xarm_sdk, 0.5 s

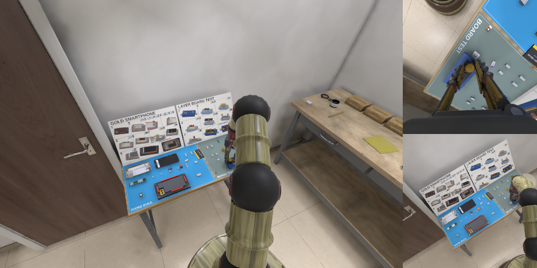R 469 -482 67, 0 -1 -100, 92 39 0, 31. Camera 40 131 992, 54 -47 -70, -65 -76 0
arm.set_servo_cartesian([469.4, -481.6, 66.9, -179.9, 0.3, 113.2])
arm.set_gripper_position(203)

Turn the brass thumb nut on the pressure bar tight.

arm.set_servo_cartesian([469.7, -482.1, 67.1, -179.5, 0.2, 178.8])
